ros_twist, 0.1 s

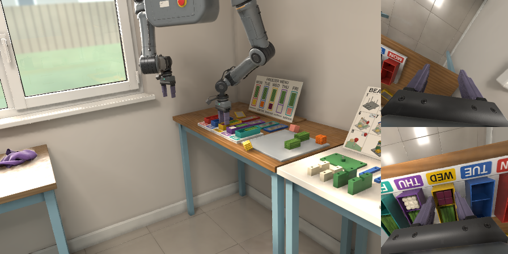R 257 -35 860, 0 0 -100, 50 87 0, 47. L 285 360 993, 0 0 -100, 18 98 0, 66. Base. Camera -1297 -863 1400, 79 54 -30, 54 -84 -9

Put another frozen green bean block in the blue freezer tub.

right_twist: {linear: {x: 0.002, y: -0.058, z: 0.089}, angular: {x: 0.00, y: 0.00, z: 0.00}}
right_gripper: {position: 0.047}
left_twist: {linear: {x: 0.000, y: 0.000, z: 0.000}, angular: {x: 0.00, y: 0.00, z: 0.00}}
left_gripper: {position: 0.066}
cmd_vel: {linear: {x: 0.000, y: 0.000}, angular: {z: 0.00}}
